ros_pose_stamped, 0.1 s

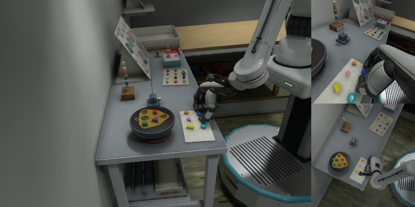R 583 58 2, 38 -4 -93, -17 -98 -3, 15, tips 25 41 154, 25 92 155, 9 62 105, -14 57 94, -30 55 85. Base. Camera 961 698 540, -25 -80 -54, -94 34 -7
pose: {position: {x: 0.5826, y: 0.0582, z: 0.0024}, orientation: {x: 0.977, y: -0.088, z: 0.193, w: 0.005}}
gripper: {position: 0.0148}
thumb: {thumb_x: 0.0245, thumb_y: 0.0409, thumb_z: 0.1543}
index: {index_x: 0.0246, index_y: 0.0923, index_z: 0.1554}
middle: {middle_x: 0.0091, middle_y: 0.0618, middle_z: 0.1049}
ring: {ring_x: -0.0138, ring_y: 0.0571, ring_z: 0.0935}
little: {little_x: -0.0301, little_y: 0.0554, little_z: 0.0845}
base: {forward: 0.0000, left: 0.0000, turn_left: 0.000}

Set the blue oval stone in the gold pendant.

pose: {position: {x: 0.5822, y: 0.0587, z: 0.0009}, orientation: {x: 0.977, y: -0.088, z: 0.193, w: 0.004}}
gripper: {position: 0.0101}
thumb: {thumb_x: 0.0245, thumb_y: 0.0450, thumb_z: 0.1528}
index: {index_x: 0.0246, index_y: 0.0888, index_z: 0.1549}
middle: {middle_x: 0.0091, middle_y: 0.0613, middle_z: 0.1009}
ring: {ring_x: -0.0138, ring_y: 0.0571, ring_z: 0.0900}
little: {little_x: -0.0296, little_y: 0.0559, little_z: 0.0810}
base: {forward: 0.0002, left: 0.0001, turn_left: 0.001}
